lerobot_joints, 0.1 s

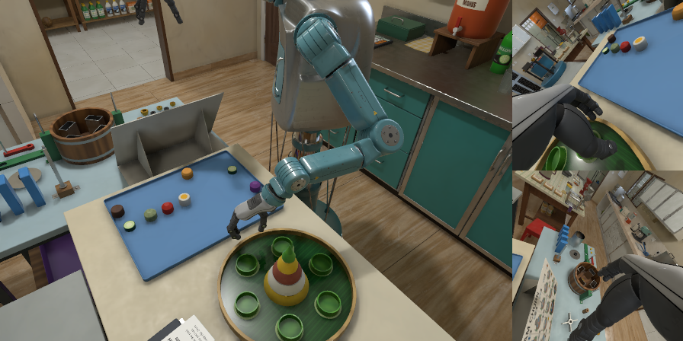R joints 106 2 -66 80 60 -106 69, 504 35 479, 0 0 -100, 100 0 0, 96, tips 15 -12 123, 21 106 124, 4 106 125. L joints -39 28 44 114 53 -54 -12, 245 532 68, 1 1 -100, -98 -21 -1, 51, tips 16 -13 125, 21 -78 126, 4 -80 125. Torso joints 376. Base. Camera 240 1146 813, -2 -76 -65, -100 3 0
{"right_j1.pos": 106.4, "right_j2.pos": 1.8, "right_j3.pos": -66.0, "right_j4.pos": 80.3, "right_j5.pos": 60.3, "right_j6.pos": -106.3, "right_j7.pos": 68.8, "right_grip.pos": 100, "right_thumb_x.pos": 15.0, "right_thumb_y.pos": -12.0, "right_thumb_z.pos": 123.1, "right_index_x.pos": 21.2, "right_index_y.pos": 105.6, "right_index_z.pos": 124.3, "right_middle_x.pos": 4.0, "right_middle_y.pos": 106.3, "right_middle_z.pos": 125.3, "left_j1.pos": -38.8, "left_j2.pos": 27.8, "left_j3.pos": 44.1, "left_j4.pos": 113.8, "left_j5.pos": 53.3, "left_j6.pos": -54.3, "left_j7.pos": -12.2, "left_grip.pos": 53, "left_thumb_x.pos": 15.6, "left_thumb_y.pos": -13.2, "left_thumb_z.pos": 124.6, "left_index_x.pos": 21.5, "left_index_y.pos": -78.2, "left_index_z.pos": 125.6, "left_middle_x.pos": 3.9, "left_middle_y.pos": -79.6, "left_middle_z.pos": 125.4, "t1.pos": 375.8, "forward.pos": 0.0, "left.pos": 0.0, "turn_left.pos": 0.0}

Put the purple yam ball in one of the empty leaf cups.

{"right_j1.pos": 106.4, "right_j2.pos": 1.9, "right_j3.pos": -66.0, "right_j4.pos": 80.4, "right_j5.pos": 60.3, "right_j6.pos": -106.3, "right_j7.pos": 68.8, "right_grip.pos": 100, "right_thumb_x.pos": 15.0, "right_thumb_y.pos": -12.0, "right_thumb_z.pos": 123.1, "right_index_x.pos": 21.2, "right_index_y.pos": 105.6, "right_index_z.pos": 124.3, "right_middle_x.pos": 4.0, "right_middle_y.pos": 106.3, "right_middle_z.pos": 125.3, "left_j1.pos": -42.8, "left_j2.pos": 25.9, "left_j3.pos": 40.6, "left_j4.pos": 121.1, "left_j5.pos": 54.9, "left_j6.pos": -53.6, "left_j7.pos": -16.6, "left_grip.pos": 46, "left_thumb_x.pos": 15.5, "left_thumb_y.pos": -17.2, "left_thumb_z.pos": 124.6, "left_index_x.pos": 21.5, "left_index_y.pos": -75.9, "left_index_z.pos": 125.6, "left_middle_x.pos": 3.8, "left_middle_y.pos": -76.0, "left_middle_z.pos": 125.4, "t1.pos": 375.8, "forward.pos": 0.0, "left.pos": 0.0, "turn_left.pos": 0.0}
